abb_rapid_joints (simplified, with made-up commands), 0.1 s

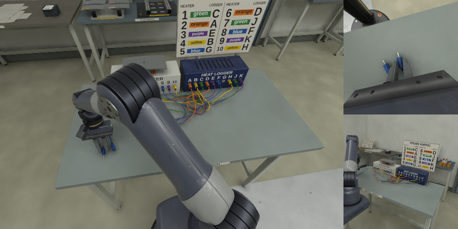R joints -42 54 66 14 76 -147, 391 383 16, -35 -2 -94, -8 100 0, 13. Torso joints 447. Base. Head -9 50. Camera 17 162 648, 63 -11 -77, -15 -99 1
MoveAbsJ [-42.5,53.8,65.9,13.5,76.4,-147.4], v10, fine, tool0;
g_MoveTo 13.2;
Set_torso [446.9];
Set_base [0.0,0.0,0.0];
Set_head [-8.7,50.4];

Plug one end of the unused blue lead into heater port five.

MoveAbsJ [-42.4,52.9,66.0,13.9,77.0,-146.0], v40, fine, tool0;
g_MoveTo 0.2;
